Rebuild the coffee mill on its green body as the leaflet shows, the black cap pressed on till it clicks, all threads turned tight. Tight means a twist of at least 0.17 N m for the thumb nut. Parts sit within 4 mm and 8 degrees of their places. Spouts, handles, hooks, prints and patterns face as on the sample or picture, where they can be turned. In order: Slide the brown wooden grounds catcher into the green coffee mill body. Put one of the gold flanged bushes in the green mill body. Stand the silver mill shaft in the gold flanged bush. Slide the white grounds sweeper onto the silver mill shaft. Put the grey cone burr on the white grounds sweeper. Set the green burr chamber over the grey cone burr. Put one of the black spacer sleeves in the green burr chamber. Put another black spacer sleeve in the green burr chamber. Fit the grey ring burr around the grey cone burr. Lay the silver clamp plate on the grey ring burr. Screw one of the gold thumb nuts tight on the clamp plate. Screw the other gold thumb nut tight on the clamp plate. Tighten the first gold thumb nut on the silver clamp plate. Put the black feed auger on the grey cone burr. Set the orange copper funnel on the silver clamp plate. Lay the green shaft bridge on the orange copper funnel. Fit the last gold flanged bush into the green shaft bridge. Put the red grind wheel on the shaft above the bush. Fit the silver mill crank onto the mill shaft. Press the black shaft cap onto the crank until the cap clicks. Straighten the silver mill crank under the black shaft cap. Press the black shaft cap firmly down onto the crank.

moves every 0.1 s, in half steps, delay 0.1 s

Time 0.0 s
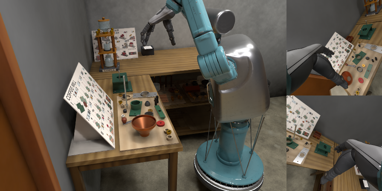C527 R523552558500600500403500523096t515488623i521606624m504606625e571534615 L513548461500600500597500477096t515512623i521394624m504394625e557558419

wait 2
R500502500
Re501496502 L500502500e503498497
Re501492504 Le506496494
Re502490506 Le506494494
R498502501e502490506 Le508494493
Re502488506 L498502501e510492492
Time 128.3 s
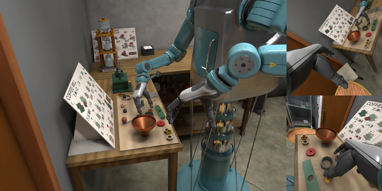C527 R496635473532591473436500423044t515506624i515586625m506543574e544586557 L531587375500600500594500466096t515512623i521394624m504394625e622532345

R513522489t500504500i500495500
R506520494t500504500i500495500
Ri500495500
Rt500504500i500495500
Ri500495500
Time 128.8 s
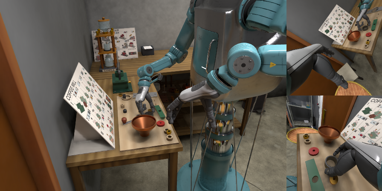C527 R498638471533591473436500423034t515511624i515578625m506543574e546588555 L531587375500600500594500466096t515512623i521394624m504394625e622532345

R501500502t500504500i500496500
Rt500504500i500495500
R500500500t500504500i500496500
Rt500504500i500501500
Rt500503500i500498500
Rt500507499i500493499m500500498
Rt500510499i501487498m500500497
Rt500511498m500500497
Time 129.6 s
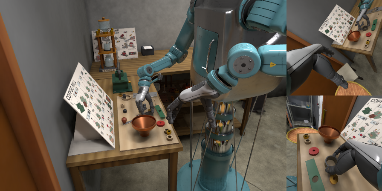C527 R498638471533591473436500423027t515517625i515574625m506543574e546588555 L531587375500600500594500466096t515512623i521394624m504394625e622532345

Rt501513498i502487497m500500497
Rm500500497
Rm500500497
Rm500500497
hold
Ri501488498m500500497
hold
Rm500500497
hold
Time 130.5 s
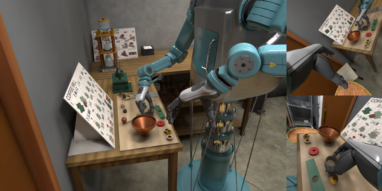C527 R498638471533591473436500423025t515517624i516572625m506543565e546588555 L531587375500600500594500466096t515512623i521394624m504394625e622532345

R496488508498502501500
R490468521498504501500m500501499
R481450541500510500500
R471442562500516500500
R464440577500518500500
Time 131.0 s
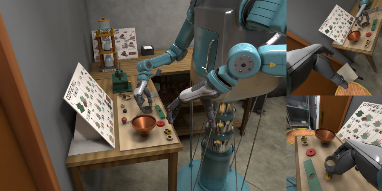C527 R495631477531591471432500427026t515517624i516572625m506544563e546586559 L531587375500600500594500466096t515512623i521394624m504394625e622532345

R462440582499520498500
R462440582499520498500
R464442581500520500500
R462442582500520500500
R462442582500520500500
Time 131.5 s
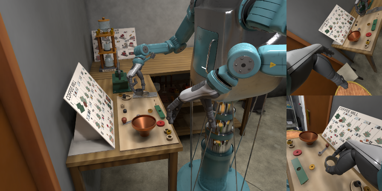C527 R485615498525590465420500440026t515517624i516572625m506544563e547578574 L531587375500600500594500466096t515512623i521394624m504394625e622532345

R462442582500520500500
R462442584502520499500
R462442582502520499500
R462440582500520500500e503464533
R462442582500522500500
